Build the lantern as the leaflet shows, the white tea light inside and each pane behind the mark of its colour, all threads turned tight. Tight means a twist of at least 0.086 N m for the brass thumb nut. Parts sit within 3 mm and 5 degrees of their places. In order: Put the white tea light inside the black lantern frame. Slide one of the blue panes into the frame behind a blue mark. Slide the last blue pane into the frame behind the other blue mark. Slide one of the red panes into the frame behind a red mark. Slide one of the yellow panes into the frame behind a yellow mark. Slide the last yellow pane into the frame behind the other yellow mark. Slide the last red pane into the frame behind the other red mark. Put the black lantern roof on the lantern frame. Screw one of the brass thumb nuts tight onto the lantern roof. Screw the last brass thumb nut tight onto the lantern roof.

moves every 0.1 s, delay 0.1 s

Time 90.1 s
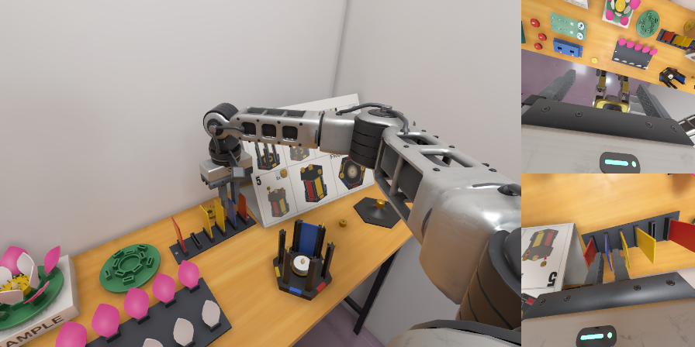C533 R481602366500600500419500442018e547544338 L415508276500600500578500562110e413475207

hold
hold
hold
hold
R500492499
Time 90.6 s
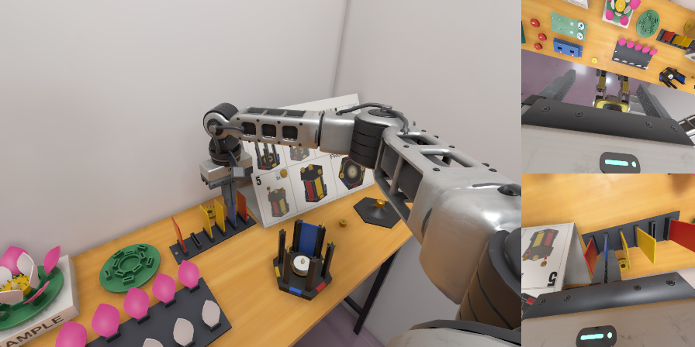C533 R481602367500600500419500442002e547544338 L415508276500600500578500562110e413475207

R500483499
R500472500
R500463500
R502455498
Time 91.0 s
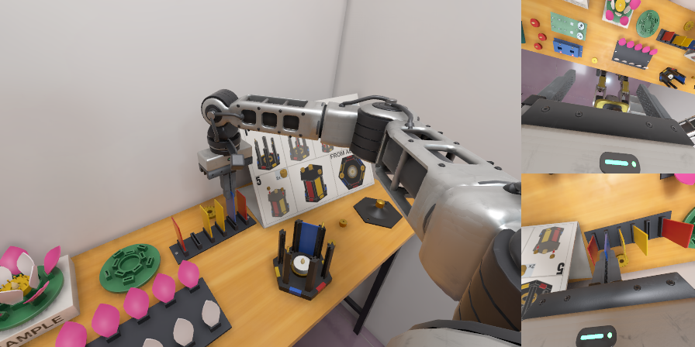C533 R481591366500600500419500442002e548540338 L415508276500600500578500562110e413475207

R506452493500499500500
R514457484500495500500
R522466474500490500500
R529480467499487500500
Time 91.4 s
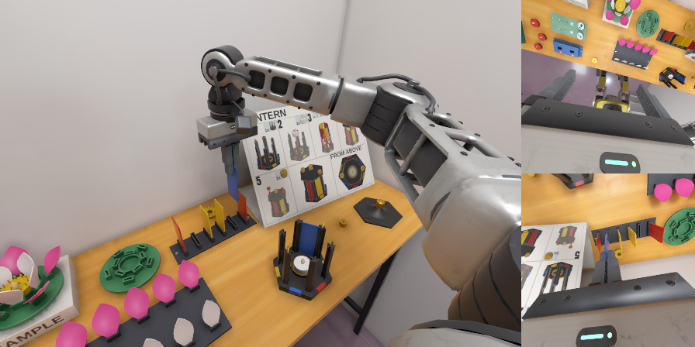C533 R486574361500600501422500438002e551534337 L415508276500600500578500562110e413475207

R532491462499485500500
R533498460499485500500
R534500460499485499500
R534501460499485499500
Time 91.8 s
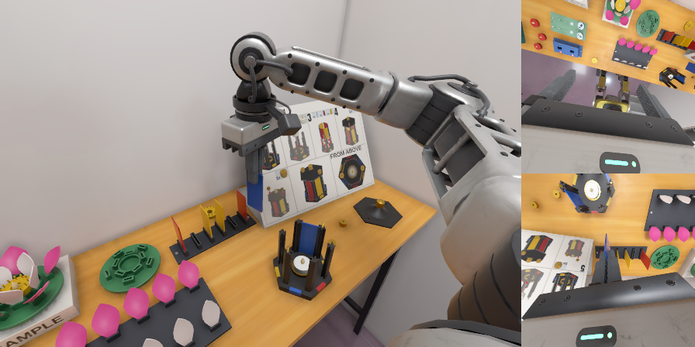C533 R501570343500600500439500421002e570534332 L415508276500600500578500562110e413475207

R533501460499486500500
R531501462499487500500
R528502466499488499500
R522505473499490499500
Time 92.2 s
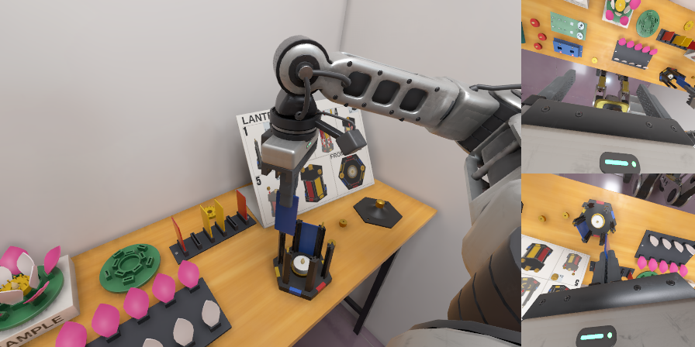C533 R513570328500600500454500411002e581534326 L415508276500600500578500562110e413475207

R516509481499493500500
R508511490500496500500
R503511497
R500507499
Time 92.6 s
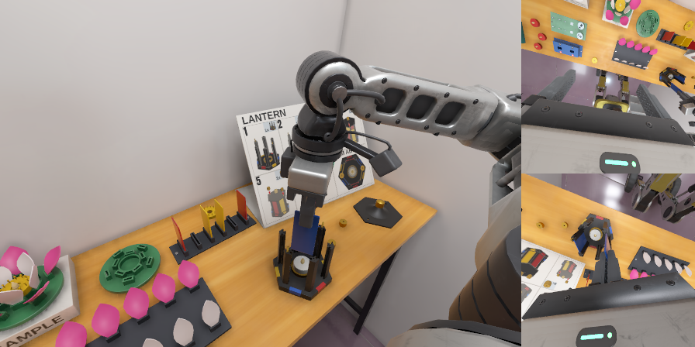C533 R519575321500600500463500407002e589535320 L415508276500600500578500562110e413475207

hold
hold
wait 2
R500501502
R499502503
